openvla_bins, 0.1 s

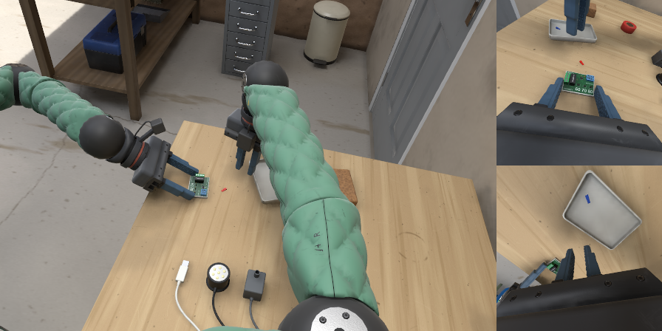R -5 1 882, -18 74 65, 87 42 -24, 19. L -129 38 884, 78 46 43, -3 71 -70, 59. Camera 686, 11 -69 -71

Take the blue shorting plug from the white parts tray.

135 126 132 132 120 118 45 128 128 128 128 128 128 114
